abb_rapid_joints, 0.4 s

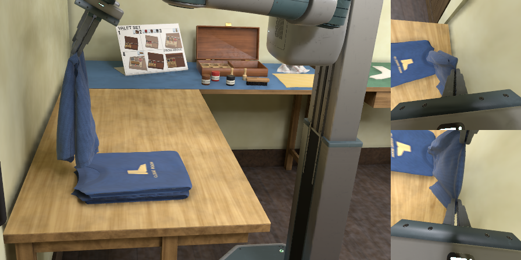R joints 96 25 -89 92 70 -80 -25, 760 -79 419, 47 3 -88, 88 6 47, 7. L joints 97 24 -92 94 69 -83 -15, 747 92 419, 47 3 -88, 88 6 47, 4. Torso joints 877. Base. Camera 603 1430 710, -15 -92 -37, -99 14 5
T_ROB_R: MoveAbsJ [95.6,24.7,-89.4,91.6,69.8,-80.1,-25.1], vmax, fine, tool0;
T_ROB_R: g_MoveTo 6.8;
T_ROB_L: MoveAbsJ [97.5,23.9,-92.1,93.8,69.3,-82.9,-14.6], vmax, fine, tool0;
T_ROB_L: g_MoveTo 3.5;
Set_torso [876.6];
Set_base [0.0,0.0,0.0];

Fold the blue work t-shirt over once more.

T_ROB_R: MoveAbsJ [95.6,24.4,-89.4,91.5,69.7,-80.2,-25.1], vmax, fine, tool0;
T_ROB_R: g_MoveTo 5.2;
T_ROB_L: MoveAbsJ [97.5,24.2,-92.1,94.0,69.3,-82.9,-14.6], vmax, fine, tool0;
T_ROB_L: g_MoveTo 0.5;
Set_base [-0.3,3.8,0.0];
